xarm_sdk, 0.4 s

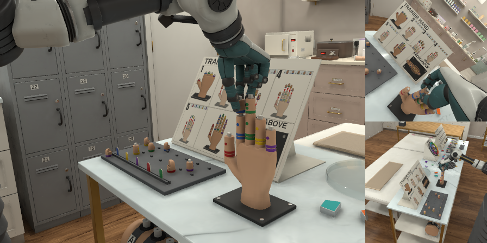R 516 -517 204, 6 -1 -100, 97 24 5, 10, tips 15 34 124, 24 58 126, 6 59 125, -10 43 56, -22 42 51. Base. Camera 44 -962 331, 58 78 -24, 79 -61 -5
arm.set_servo_cartesian([515.7, -517.1, 204.0, 176.9, 1.2, 104.1])
arm.set_gripper_position(87)
arm.move_thumb(14.7, 33.6, 124.0)
arm.move_index(23.8, 57.7, 125.6)
arm.move_middle(6.1, 59.1, 125.1)
arm.move_ring(-10.4, 42.9, 55.7)
arm.move_little(-22.1, 42.1, 51.1)
base.move(0.0, 0.0, 0.0)

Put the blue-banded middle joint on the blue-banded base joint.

arm.set_servo_cartesian([516.1, -517.6, 200.3, 177.0, 1.1, 104.1])
arm.set_gripper_position(0)
arm.move_thumb(15.7, 46.8, 119.9)
arm.move_index(22.4, 51.4, 123.4)
arm.move_middle(5.8, 52.9, 122.7)
arm.move_ring(-10.6, 43.2, 55.4)
arm.move_little(-21.4, 41.3, 50.8)
